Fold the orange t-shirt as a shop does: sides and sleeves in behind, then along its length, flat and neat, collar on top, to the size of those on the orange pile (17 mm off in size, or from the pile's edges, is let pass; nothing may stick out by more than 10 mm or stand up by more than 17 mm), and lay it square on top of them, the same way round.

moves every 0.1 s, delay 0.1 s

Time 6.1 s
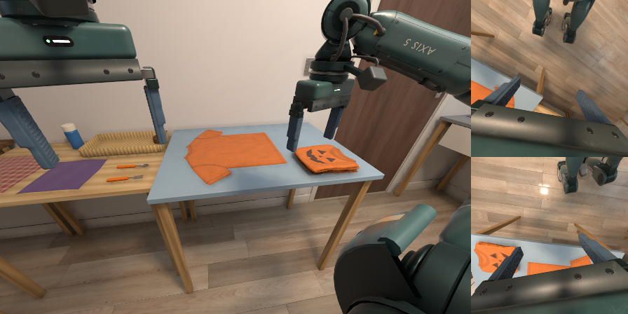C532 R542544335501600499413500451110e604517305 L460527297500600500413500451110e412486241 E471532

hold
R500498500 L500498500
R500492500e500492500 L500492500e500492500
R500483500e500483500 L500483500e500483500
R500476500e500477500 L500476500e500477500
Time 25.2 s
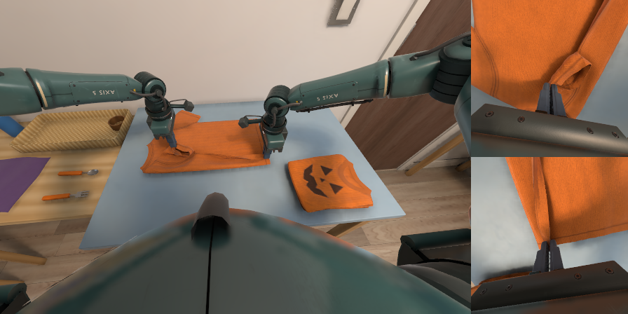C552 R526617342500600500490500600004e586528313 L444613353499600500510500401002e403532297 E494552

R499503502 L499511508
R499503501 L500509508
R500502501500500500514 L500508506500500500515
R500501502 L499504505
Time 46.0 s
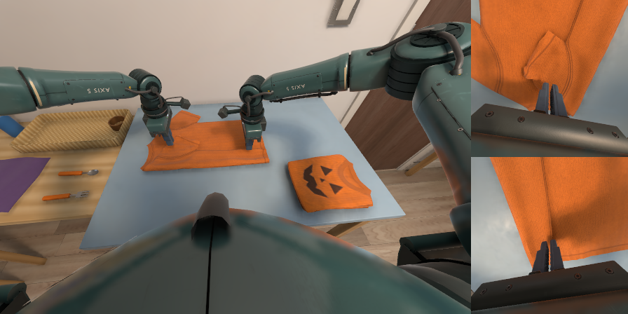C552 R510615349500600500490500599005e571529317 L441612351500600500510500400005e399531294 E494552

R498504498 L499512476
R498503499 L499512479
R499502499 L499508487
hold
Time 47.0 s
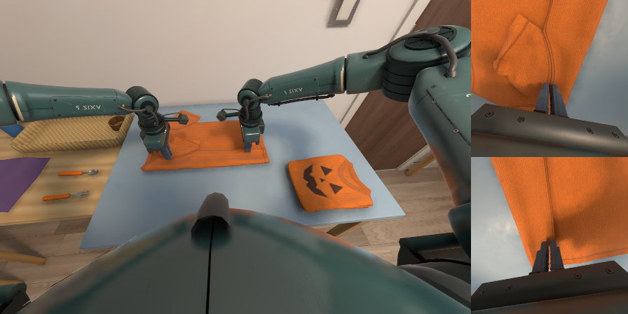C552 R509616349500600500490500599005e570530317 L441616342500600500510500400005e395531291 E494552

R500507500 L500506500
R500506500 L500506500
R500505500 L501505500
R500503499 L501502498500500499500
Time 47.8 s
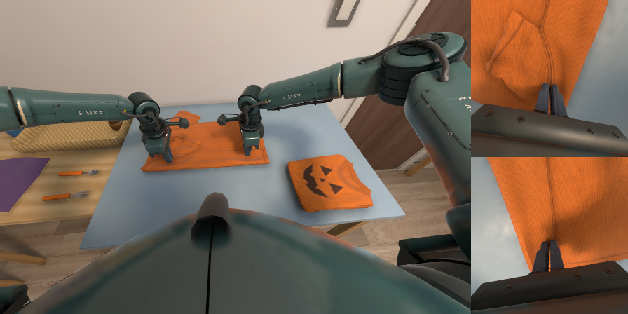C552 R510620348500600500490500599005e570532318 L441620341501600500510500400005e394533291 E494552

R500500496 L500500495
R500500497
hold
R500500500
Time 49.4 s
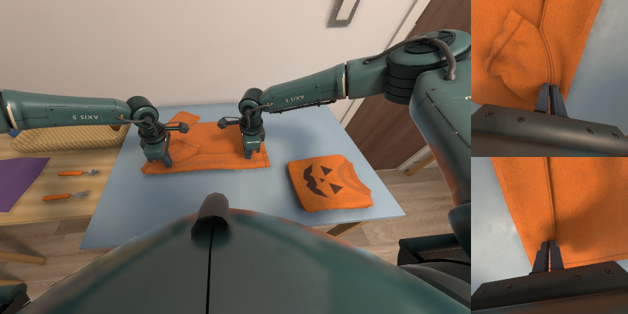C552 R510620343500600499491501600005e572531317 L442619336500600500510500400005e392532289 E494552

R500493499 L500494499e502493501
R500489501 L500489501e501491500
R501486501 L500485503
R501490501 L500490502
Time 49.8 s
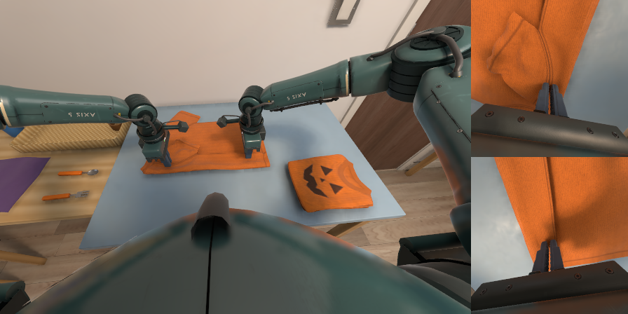C552 R510617343500600499491501600005e572529317 L442617336500600500510500400005e392530289 E494552

L500496501
hold
hold
R501498501500500500507 L500498504500503500506
R502496503500500500513 L499496508500506500512
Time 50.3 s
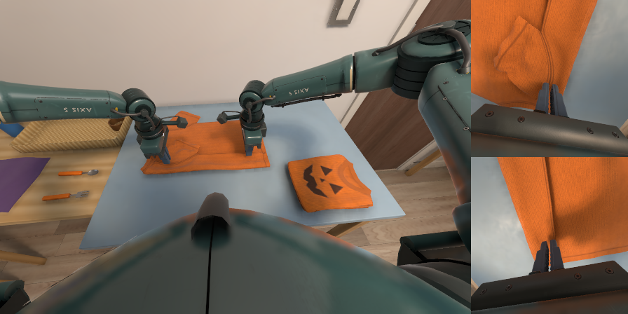C552 R510615343500600499491501600005e573528317 L442614336500600500510500400005e392529289 E494552

R504495506 L499495512500508500500
R506495507501500500506 L498494515500510500518
R508496509 L498495519500512500500
R509496510500499500507 L498495523500513500523
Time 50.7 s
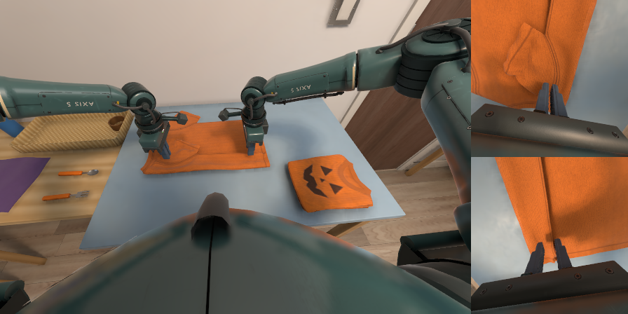C552 R512613346500600500491500600024e575527316 L441612342500600500496500400011e395529291 E494552

R510497512 L498497527500513500500
R511498513 L497498530500513500500
R512499514 L497500532500513500500
R513500514 L497501534500513500500
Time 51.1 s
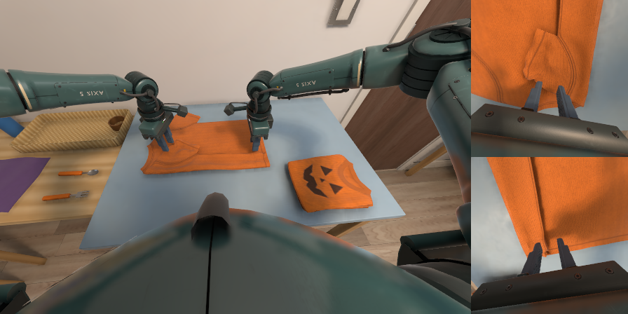C552 R516611351500600500490500599031e577528316 L440611353500600500478500403029e401532295 E494552

R513501514 L497502533500512500500
R513501513 L497503532501511500500
R511501512 L497503529501510501500
R510502510501500500500 L498503524501508501500
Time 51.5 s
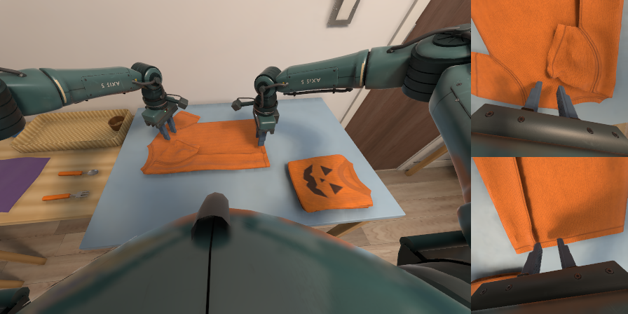C552 R521612356500600500490500599031e578529315 L439611365500600499463499407029e409536300 E494552

R506502506 L499502515
hold
hold
L500500500500501500500
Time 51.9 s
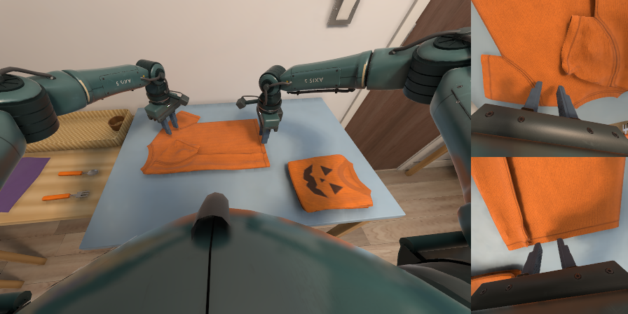C552 R524612359500600500490500599031e579529315 L439612371500600500457499410029e416539303 E494552

hold
L500500500500500500500
hold
B509501500
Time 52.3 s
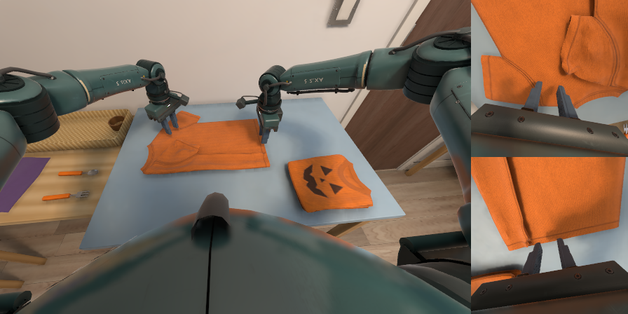C552 R524612359500600500490499599031e579529315 L439612371500600499456499410029e416539303 E494552

B524503499
B540505499
B551506499
B554506499
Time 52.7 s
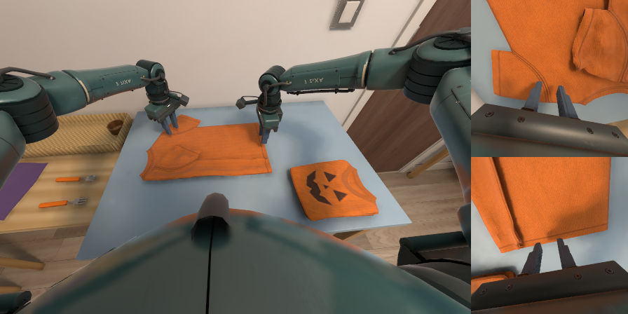C552 R524612359500600501490499599031e578529318 L438612371500600500456500410029e415539306 E494552

B550505498
B539504498
B523503499
hold
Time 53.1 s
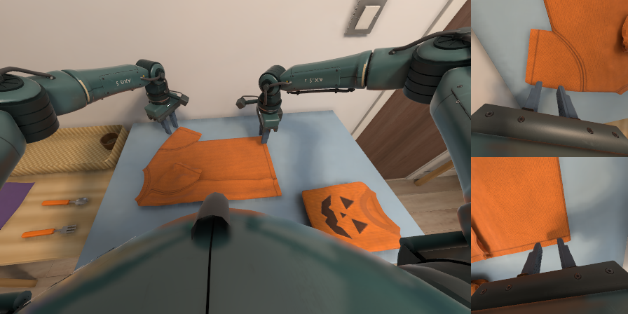C552 R524612358500600500490500599031e579529315 L438613371500600499456499410029e416539302 E494552

hold
R500500500 L500500500 B501500500
hold
hold
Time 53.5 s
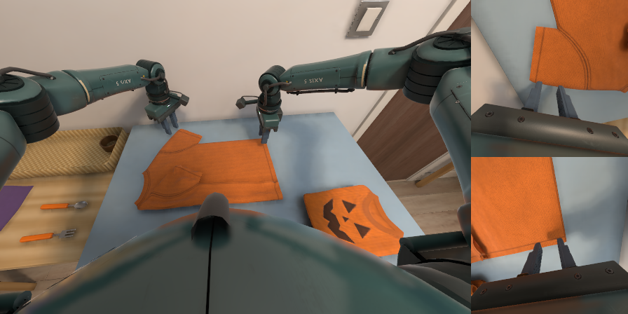C552 R524612359500600501490499599031e579529316 L438612372500600500456500410029e416539303 E494552

hold
hold
hold
hold
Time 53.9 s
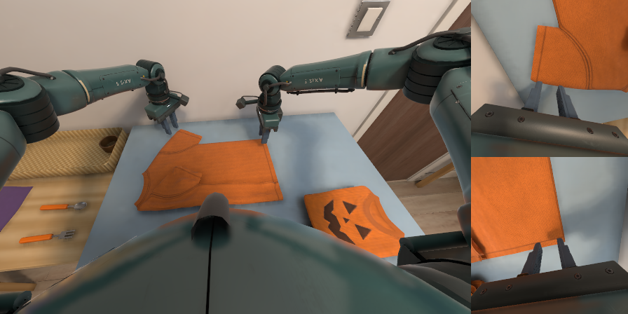C552 R524612359500600501490499599031e579529315 L438612372500600500456499410029e416539303 E494552

hold
hold
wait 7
B497500500
B495499500
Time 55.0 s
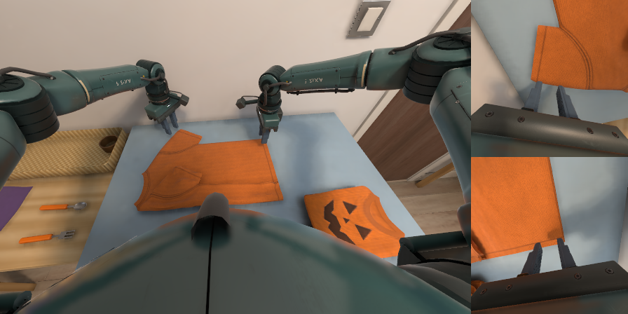C552 R524612359500600500490499599031e579529315 L438613371500600500456499410029e416539303 E494552

B494499500
hold
B502500500
hold
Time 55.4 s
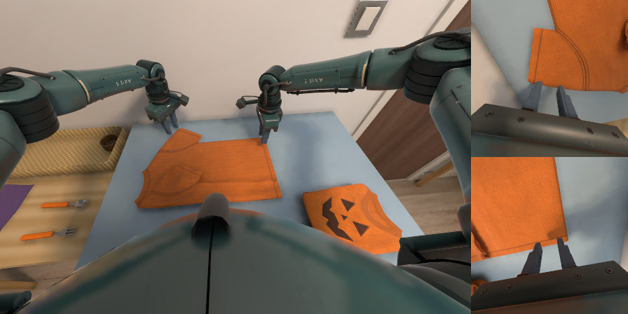C552 R524612359500600501490499599031e579529315 L438612372500600500456500410029e416539303 E494552

hold
hold
hold
R501502503500500500496 L501501504500500500497
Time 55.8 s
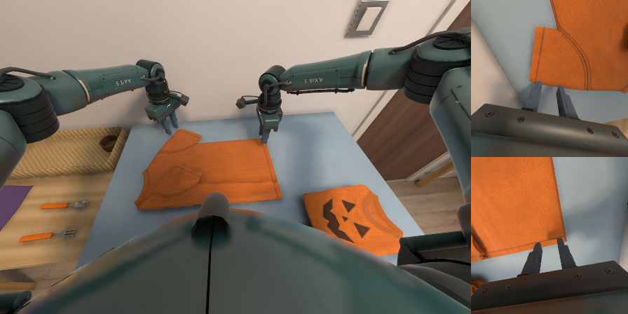C552 R524612359500600501490499599031e579530316 L438612372500600500456500410029e416539303 E494552

R502504505 L502503507
R503505506 L502505509500499500500
R503507507 L502507510
R502510506 L502509509
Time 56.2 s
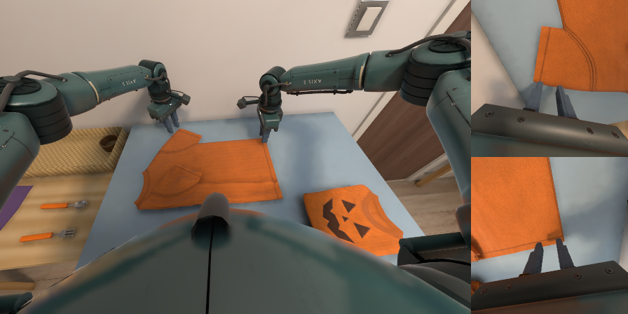C552 R525614361500600500490499599027e578531316 L439614374500600499457499410026e419541304 E494552

R502512505 L502511507501499500500
R502512503 L501511504
R501510502 L501510502
R500507500
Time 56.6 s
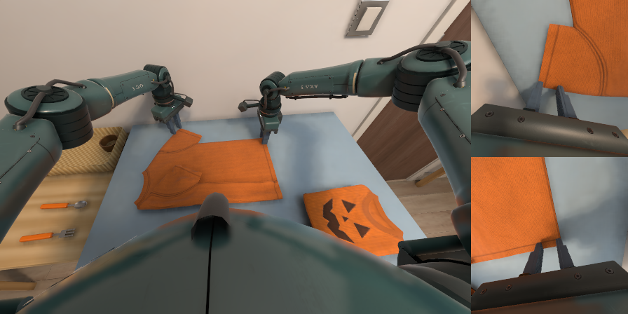C552 R525619363500600500490500599027e577534316 L440618377500600500458500409026e426545305 E494552

L500502501
hold
hold
hold
R500501501 L500502500
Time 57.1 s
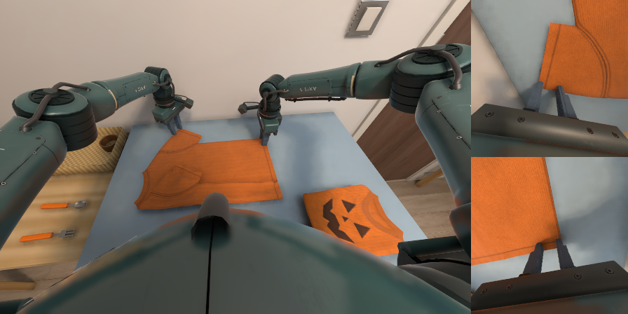C552 R525620363500600501490499599027e577535316 L440619377500600500458500409026e427546305 E494552

R500502500 L500503500
R500503500 L500504500
R500504500 L500503500
R500504500 L500503499
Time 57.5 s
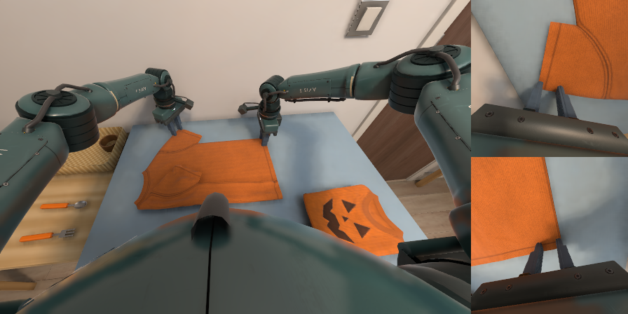C552 R525621363500600501490499599027e576535316 L440620377500600500458500409026e427547305 E494552

R500504500 L500504500
R500504500 L500505500
hold
hold
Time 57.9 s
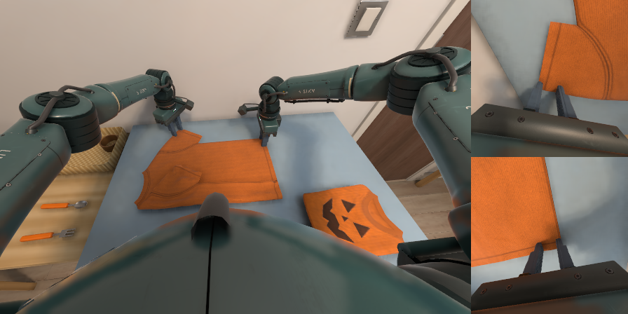C552 R525621363500600501490499599027e576536317 L440621377500600501458501409027e428547306 E494552

hold
R500504500499500500500 L500504500
R500504500499500500496 L500504499499500500496
R500504499
R501504498500500500491 L499503498500500500495
R501504498 L499504497
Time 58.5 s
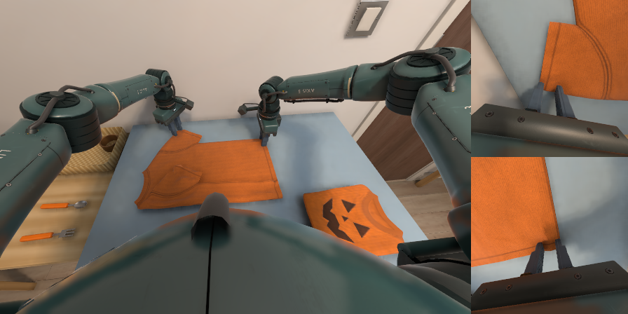C552 R525621363500600500490500599019e576536317 L440621377500600500458500409019e427547305 E494552

R501504498500500500497 L498504497500500500496
R501504497
R501504497500500500496 L498504498499500500496
R501504497 L498504497
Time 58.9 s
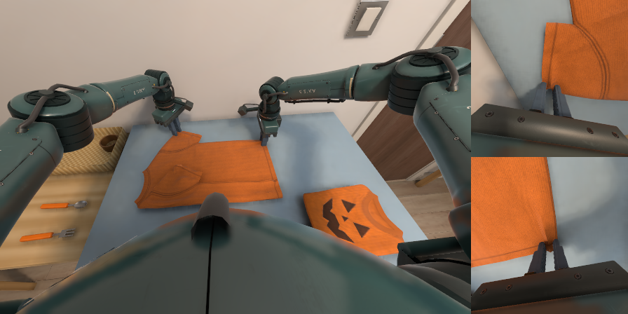C552 R525621362500600500490500599015e577536317 L440621377500600501458501409014e425547305 E494552

R501504497500500500497 L498504497499500500497
L498504497
R501504497500500500497 L499504497500500501497
L498504497
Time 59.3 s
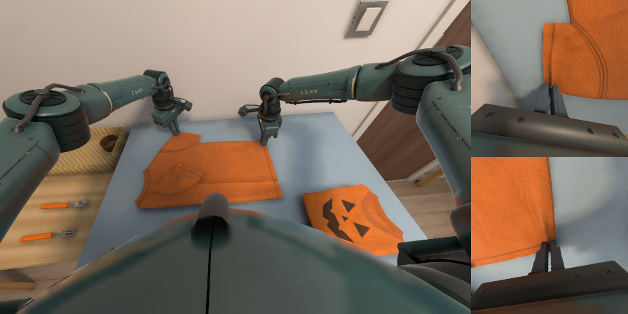C552 R525621361500600501490499599007e577535316 L439621376501600500458501409006e424546305 E494552

R501504497 L498504497
R501504496 L498504497
L498504497
hold
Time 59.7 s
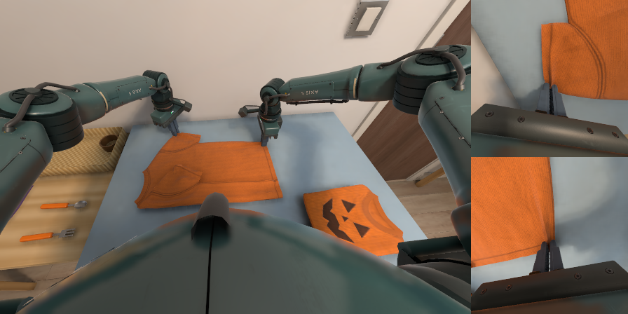C552 R525621360500600501490499599005e578535316 L439621375500600501458501409003e421545304 E494552

R500504498 L499504498499500500500
hold
hold
L499504499
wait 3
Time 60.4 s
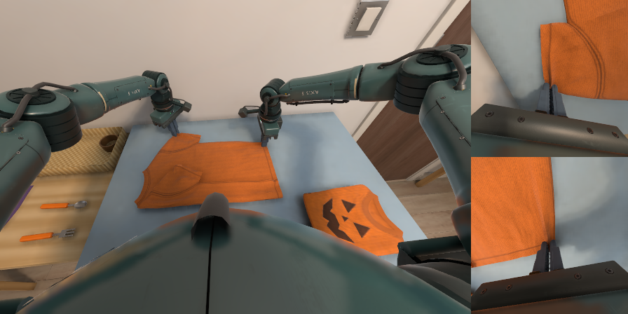C552 R525621360500600501490499599005e578535316 L439621374501600501458501409003e421545304 E494552

R501502498498499499500 L499499497499500501500
R501500498 L499494494498500501500
R500497498 L500488493
R500495498 L501485493
R500494498 L501484493
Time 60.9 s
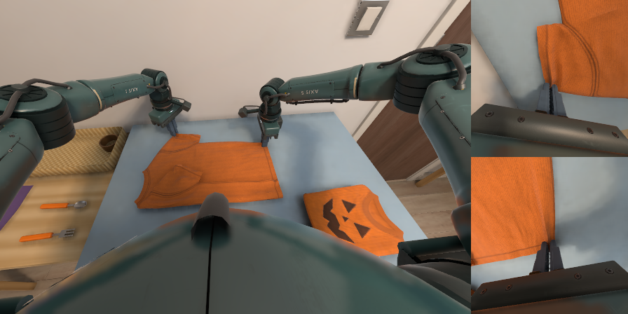C552 R526620359501600499489501599005e578534316 L439617372500600499458499409003e417541303 E494552

R500495498 L501485492
R500495498 L501484491500499500500
R500494498 L501484489500498500500
R501494497 L501484489500496500500
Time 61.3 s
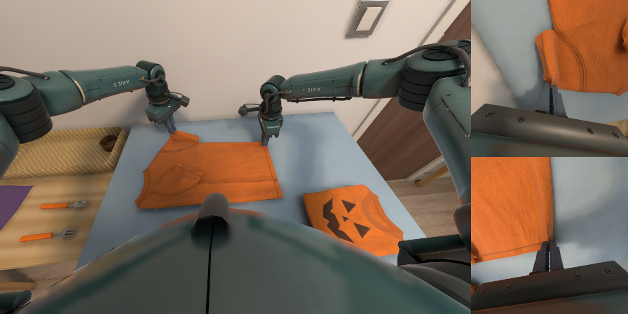C552 R526618358501600499489501599005e579533315 L439611368499600500459499409003e411536301 E494552

R501494497 L502485488499495500500
R501495496 L502486487499493500500
R500495496 L501486487500491500500
R500495496 L502487486500489500500
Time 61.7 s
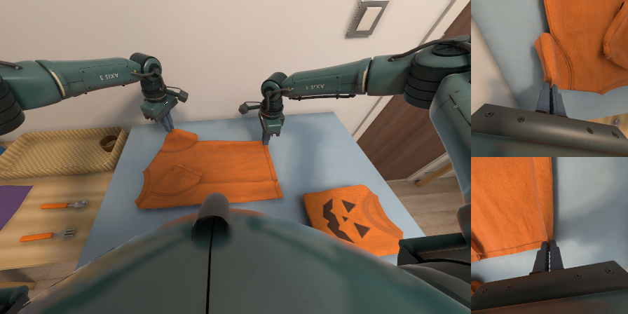C552 R526616357501600499489501599005e581531315 L440604363499600499467499406003e406531298 E494552

R501495496 L502488485500488500500
R501496495 L502490484500486500500
R501497495 L502491484500485500500
R500498494 L502493482499484500500
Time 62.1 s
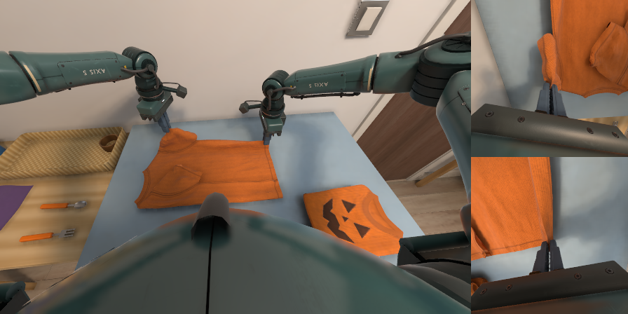C552 R526614355501600499489501599005e582530314 L440600358499600500482500402003e402528296 E494552

R500498494 L502494482499484500500
R501498494 L502496481500483500500
R501499494 L502498481500483500500
R501500494 L502500481500483500500e491493492
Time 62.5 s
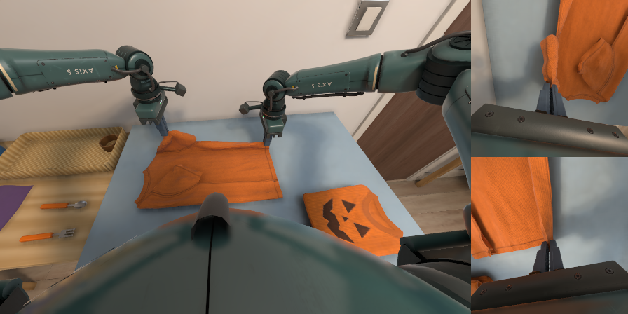C552 R527613353501600499489501599005e584529313 L441597349499600500509500400003e397525291 E494552

R501500494 L502501481500483500500e492492492
R501500494 L502502480500484500500
R500501494 L502503480499485500500
R500502494 L502505480499487500500
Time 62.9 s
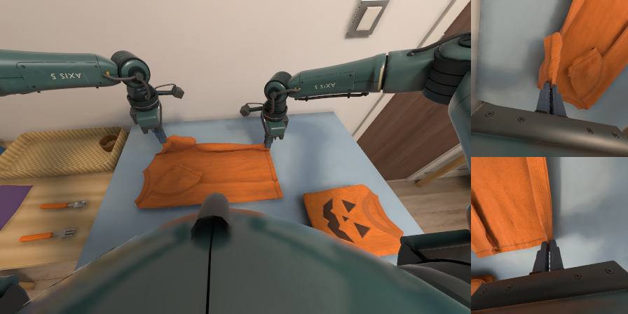C552 R527613350501600499489501599005e585528313 L442598341499600500532500405003e393522288 E494552

R501502494 L503507480500488500500
R501502494 L503508480500489500500
R501502494 L502508481500491500500
R501504494 L501509482499493500500
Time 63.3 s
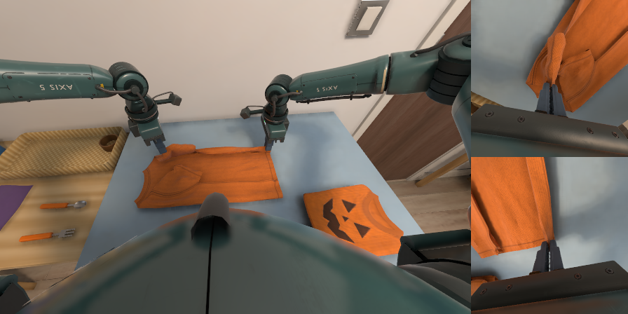C552 R527613347501600499489501599005e586528312 L443600333499600499548500412003e390522286 E494552

R501504495 L502509482500495500500
R500504495 L502510483500496500500
R500503495 L502511483500497500500
R500503495 L502511484
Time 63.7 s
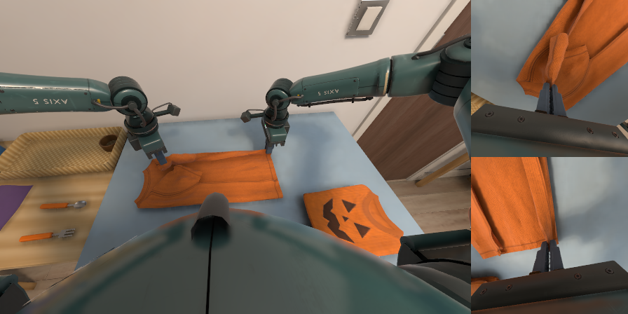C552 R527615345501600499489501599005e587529312 L444604326499600500553500416003e388523284 E494552

R501503496 L502510486
R501503496 L501509487
R501503497 L501509488
R500502498
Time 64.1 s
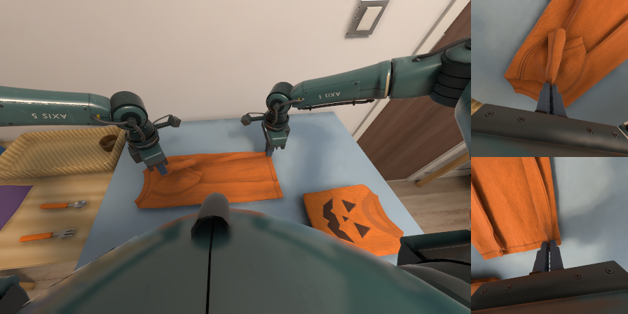C552 R528616343501600499489501599005e588529312 L445609320499600499555500416003e386525283 E494552

L500502497
hold
L500500500
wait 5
R500500499 L501502497500501500500
